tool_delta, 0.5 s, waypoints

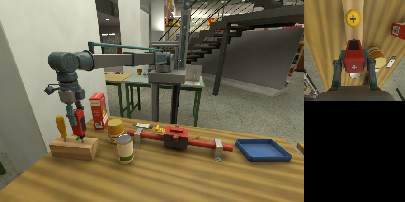R -307 295 515, 0 100 0, 13 0 99, 41. Base. Camera 485, 0 39 92, 100 0 0

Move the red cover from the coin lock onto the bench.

R500500499500500500524
